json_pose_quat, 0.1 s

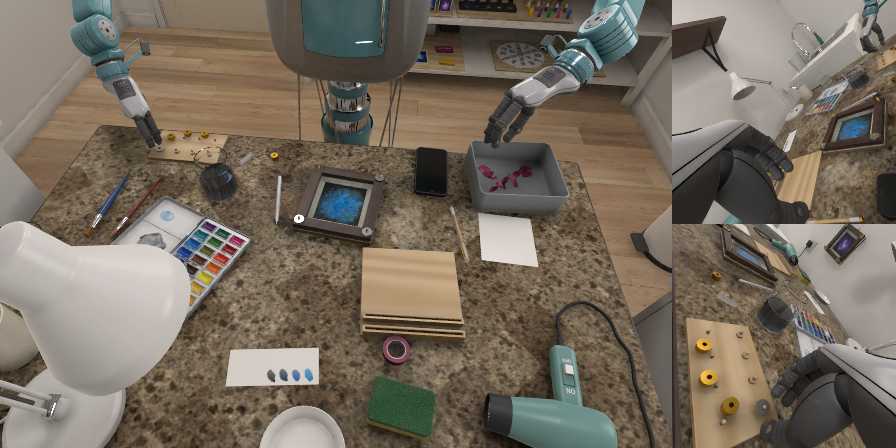R 402 -422 51, 0 0 -100, 79 61 0, 27, tips 15 26 125, 24 67 125, 7 68 125. L 472 325 186, 22 -26 -94, -61 71 -34, 36, tips 14 -21 124, 21 -72 126, 4 -72 125. Base. Camera 1071 98 672, -60 -8 -80, -12 99 0
{"right": {"position": [0.402, -0.422, 0.051], "rotation": [0.001, 0.440, 0.898, 0.000], "gripper": 0.027, "thumb": [0.015, 0.026, 0.125], "index": [0.024, 0.067, 0.125], "middle": [0.007, 0.068, 0.125]}, "left": {"position": [0.472, 0.325, 0.186], "rotation": [0.058, -0.342, 0.924, -0.163], "gripper": 0.036, "thumb": [0.014, -0.021, 0.124], "index": [0.021, -0.072, 0.126], "middle": [0.004, -0.072, 0.125]}, "base": [0.000, 0.000, 0.000]}

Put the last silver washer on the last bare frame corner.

{"right": {"position": [0.402, -0.421, 0.049]}, "left": {"thumb": [0.015, -0.021, 0.124]}}
